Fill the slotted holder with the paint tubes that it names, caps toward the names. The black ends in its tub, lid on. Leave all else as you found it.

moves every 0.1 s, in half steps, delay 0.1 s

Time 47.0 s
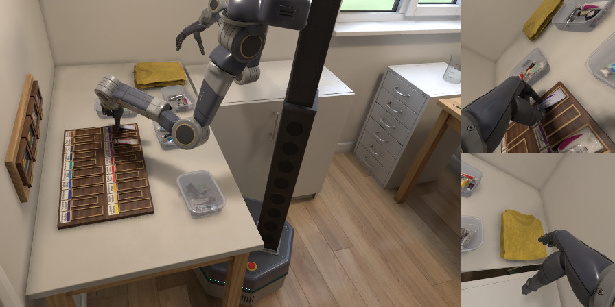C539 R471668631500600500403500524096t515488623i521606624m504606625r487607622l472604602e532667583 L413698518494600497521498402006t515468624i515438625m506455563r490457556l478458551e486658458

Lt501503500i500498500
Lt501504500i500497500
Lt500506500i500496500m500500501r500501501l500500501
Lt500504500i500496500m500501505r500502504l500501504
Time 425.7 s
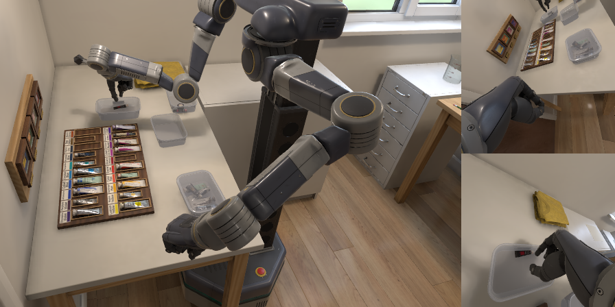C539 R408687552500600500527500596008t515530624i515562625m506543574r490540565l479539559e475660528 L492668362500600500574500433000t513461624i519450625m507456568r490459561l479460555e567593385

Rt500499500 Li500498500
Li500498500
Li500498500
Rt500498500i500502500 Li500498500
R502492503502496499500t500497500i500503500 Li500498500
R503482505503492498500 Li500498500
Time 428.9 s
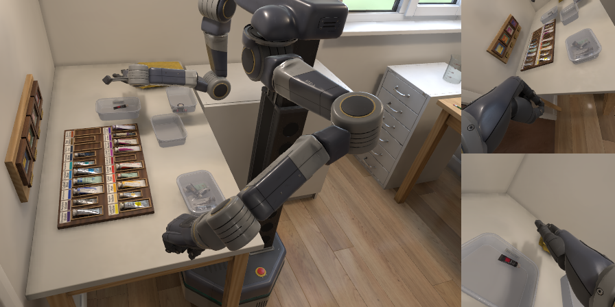C539 R416688561488595530466467588029t563600575i526641600m504647608r483644599l459618590e502667552 L492668362500600500574500433000t513461624i519450625m507456568r490459561l479460555e567593385

Rt489477514i490439529m500420509r503440520l504478512 Li500498500
Rt478464511i493424520m502406476r506404494l512437506 Li500498500
Rt467457498i499437503m503431455r507415460l517426475 Li500498500
Rt473466492i501467496m502474461r503458448l513448458 Li500498500
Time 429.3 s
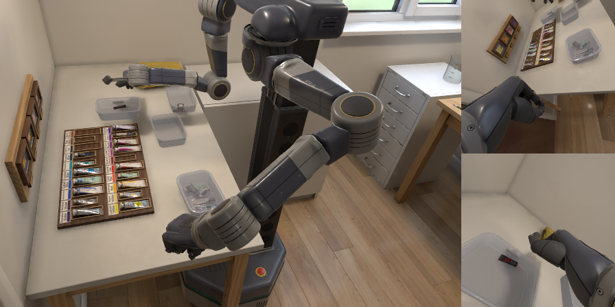C539 R416688561488595530466467588000t540566588i517560628m505548594r489549598l470555596e502667552 L492668362500600500574500433000t513461624i519450625m507456568r490459561l479460555e567593385

Rt482479493l507484464 Li500498500
Rt493493497i500497499m500499493r500501490l503499486 Li500498500
Rt497498498m500500496r500500497 Li500498500
R503502501t499499499l501500499 Li500498500
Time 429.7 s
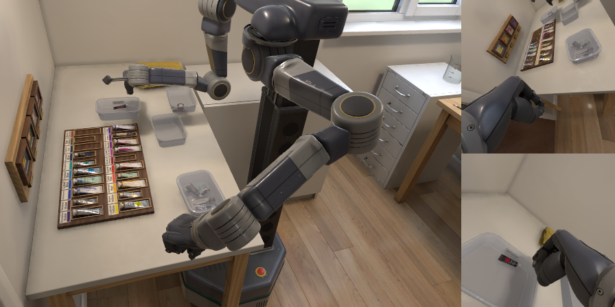C539 R416688561488595530466467588000t523545582i517548625m506543576r490541567l478538560e502667552 L492668362500600500574500433000t513461624i519450625m507456568r490459561l479460555e567593385

R504504499t499499499 Li500498500
R503514501t499500499 Li500498500
R501526502t499500499 Lt501496499i500498500
R501536502t499500499 Li500499500
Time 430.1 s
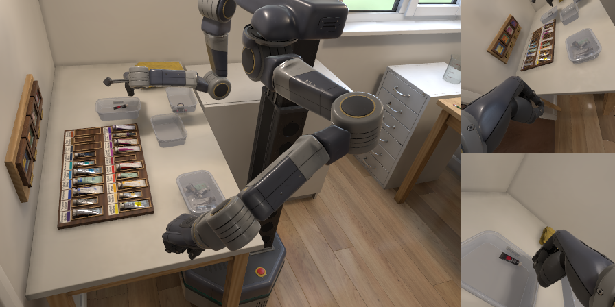C539 R417691561488595530466467588000t522544581i517547624m506544575r490540566l478539560e503667552 L492668362500600500574500433000t514461624i519450625m507456568r490459561l479460555e567593385

R501544502
R501544502t499500500
R501538502 Li500498500
R501526502499500498500 Li500498500
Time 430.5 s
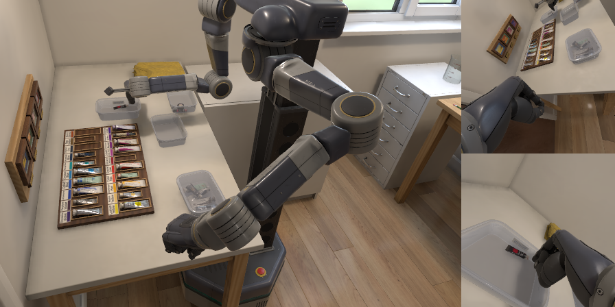C539 R417699560488594531466467588000t521544580i518547624m506544575r490540566l478539560e504667553 L492668362500600500574500433000t514461624i519451625m507456568r490459561l479460555e567593385

R501512502 Li500498500
R498504501 Li500498500
Li500498500
R495500496 Li500498500
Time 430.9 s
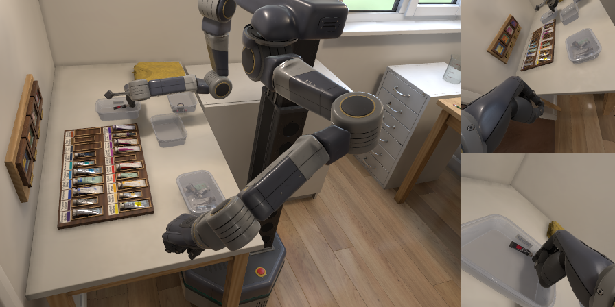C539 R416702560489595530466468588000t521544580i518547624m506544575r490540566l478539560e503667553 L492668362500600500574500433000t514461624i519451625m507456568r490459561l479460555e567593385

R493500490 Li500498500
R494500487 Li500498500
R494498487 Li500498500
R492498488 Li500498500
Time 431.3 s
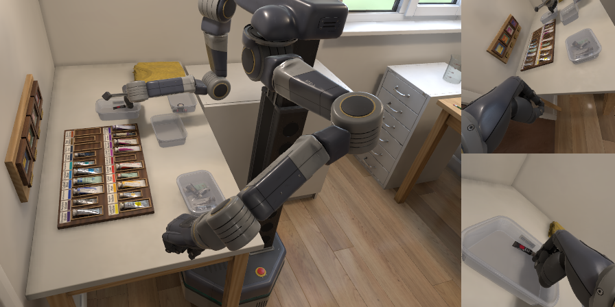C539 R415702558489595530466468588000t521544580i518547624m506544575r490540566l478539560e502667551 L492668362500600500574500433000t514461624i519451625m507456568r490459561l479460555e567593385

R492500488 Lt501497499i500498500
R491500487 Li500498500
R492500488 Li500498500
Li500498500
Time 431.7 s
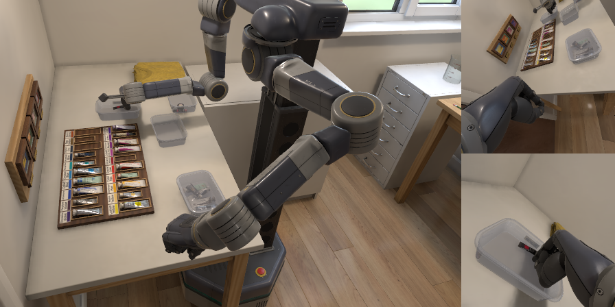C539 R413702555489595530466468588000t521544580i518547624m506544575r490540566l478539560e500667549 L492668362500600500574500433000t514461624i519451625m507456568r490459561l479460555e567593385

R502500506 Li500498500
R500500517 Li500498500
R495500525 Li500498500
R489500519 Li500498500
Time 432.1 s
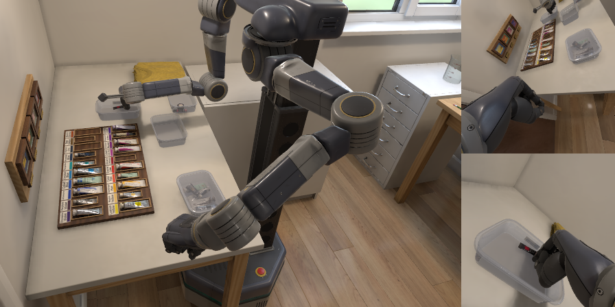C539 R412702557489595530466468588000t521544580i518547624m506544575r490540566l478539560e499667549 L492668362500600500574500433000t514461624i519451625m507456568r490459561l479460555e567593385

R484500508 Li500498500
R480498499 Li500498500
R478498496 Li500498500
R484500491 Li500498500
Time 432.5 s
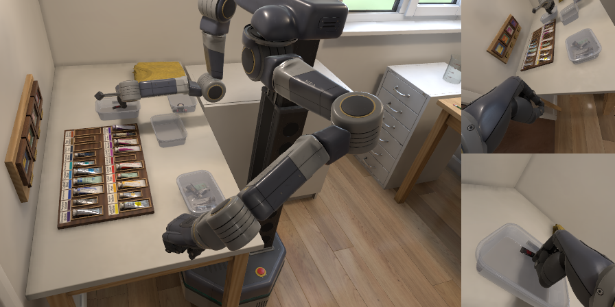C539 R408702557489595530466468588000t521544580i518547624m506544575r490540566l478539560e497667545 L492668362500600500574500433000t514461624i519451625m507456568r490459561l479460555e567593385

R495500489 Li500498500
R499500484 Li500498500
R499500481 Li500498500
R501492487 Li500498500
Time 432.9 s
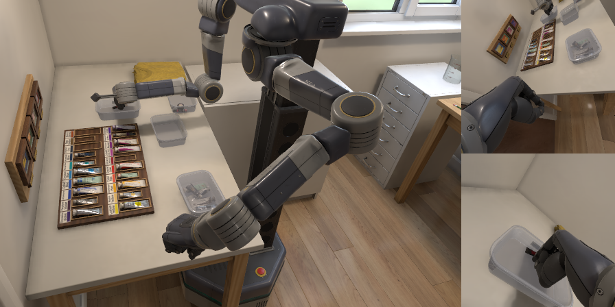C539 R407702553489595530466468588000t521544580i518547624m506544575r490540566l478539560e495667543 L492668362500600500574500433000t514461624i519451625m507456568r490459561l479460555e567593385

R503478498 Li500498500
R502456503 Li500498500
R503434505 Li500498500
R502436503 Li500498500
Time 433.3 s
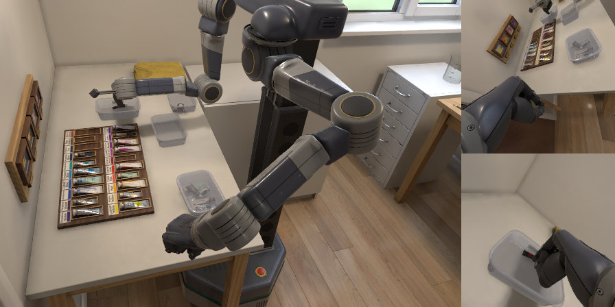C539 R407693553489595530466468588000t521544580i518547624m506544575r490540566l478539560e494667543 L492668362500600500574500433000t514461624i519451625m507456568r490459561l479460555e567593385

R501456502 Li500498500
R501478502 Li500498500
hold
hold
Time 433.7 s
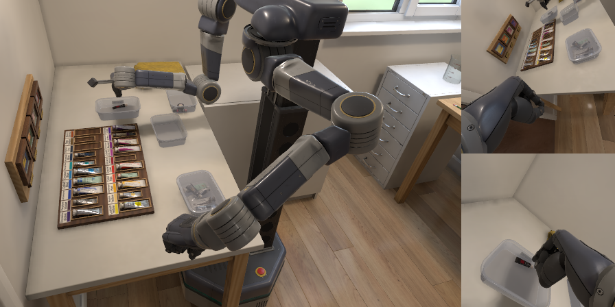C539 R407687553489595530466468588000t521544580i518547624m506544575r490540566l478539560e493667542 L492668362500600500574500433000t514461624i519451625m507456568r490459561l479460555e567593385

hold
Rt500501504i499506502
Rt499497522i498522505
Rt496477540i497537504 Li500497500
Rt495453538i499549498 Lt500497498i500497500
Rt496451521i500539495l501500500 Li500498500
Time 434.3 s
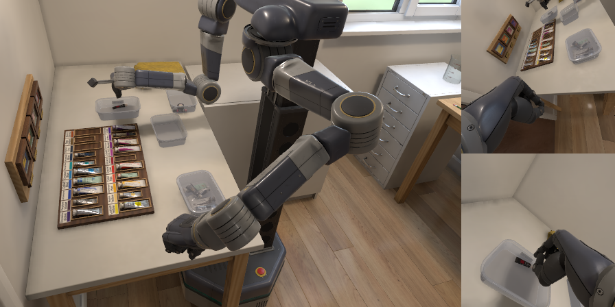C539 R407687553489595530466468588011t518533612i515574629m506544575r490540566l478539560e493667542 L492668362500600500574500433000t514461624i519450625m507456568r490459561l479460555e567593385

Rt498466504 Li500498500
Rt499484497 Li500498500
Li500498500
Rt500497499
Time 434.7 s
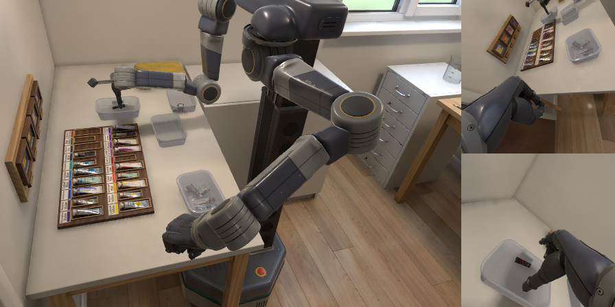C539 R407687553489595530466468588067t515491624i516601625m506544575r490540566l479539560e493667542 L492668362500600500574500433000t513461623i519451625m507456568r490459561l479460555e567593385

hold
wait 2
Li500498500
R501494504498502501500t500513501i500492500 Li500498500
R499484503497506499500t500517501i500489500 Li500498500
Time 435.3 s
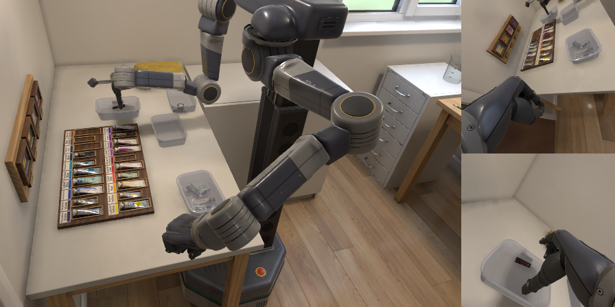C539 R407686553489595530467468589067t515491624i515601625m506544575r490540566l479539560e493667542 L492668362500600500574500433000t513461623i519451625m507456568r490459561l479460555e567593385

R498480501492520498500t500515501i500489500 Li500498500
R497486502483536497500t500513500i500489500e454484446 Li500498500
R495494503476550497500t500514500i500487500 Li500498500
R497498502472558497500t500513500i500488500 Li500498500
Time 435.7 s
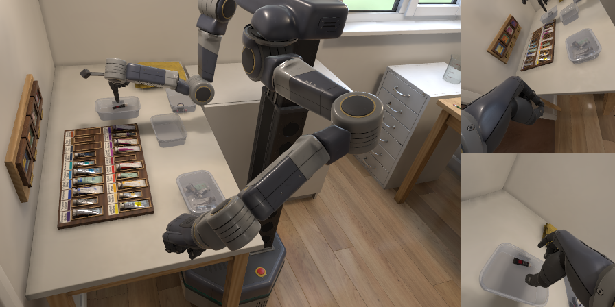C539 R406683553496597523484477596042t515508624i516586626m506544575r490540566l479539560e487665535 L492668362500600500574500433000t513461623i519451625m507456568r490459561l479460555e567593385

R496504505473560499500t500511500i500488500e437466446 Li500498500
R496514505476556504500t500509500i500488500e452464443 Li500498500
R499518503482542505500t500508500i500489500e469468451 Li500498500
R503516501488524503500t500508500i500495500e483480468 Li500498500
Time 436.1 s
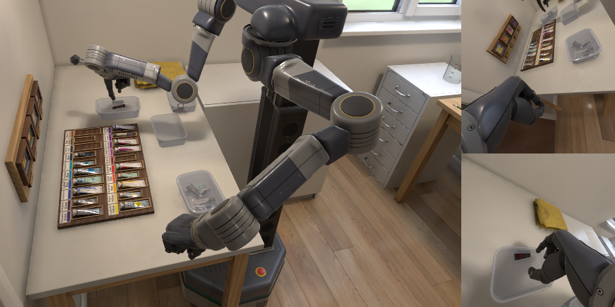C539 R406686552500600503529497596018t515523624i516569626m506544575r490540566l479539560e473656520 L492668362500600500574500433000t513461623i519451625m507456568r490459561l479460555e567593385

R502510503494512502500t500503500i499496500e492490484 Li500498500
Ri499499500 Li500498500
Rt500503499i500494499m500500499r500500499l500501499 Li500498500
R501500502t500502500i500499500r501500500 Li500498500
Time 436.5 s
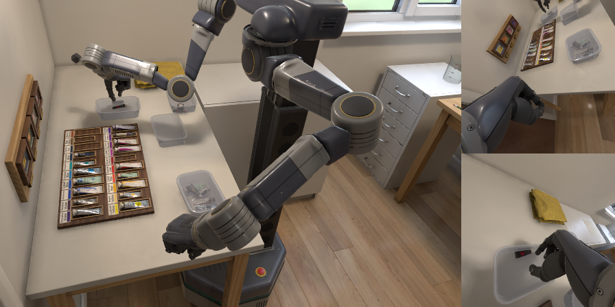C539 R406687552500600500534500594013t515527624i515565626m506543574r490540566l479539560e472655518 L492668362500600500574500433000t513461623i519451625m507456568r490459561l479460555e567593385

Rt500504499i500495499r500500499 Li500498500
Rt500500501i500501500m500500501r500500501 Li500498500
Rl500500501 Li500498500
Rt500499500 Li500498500
Li500498500
R502492503500496500500t500492500i500508500 Li500498500
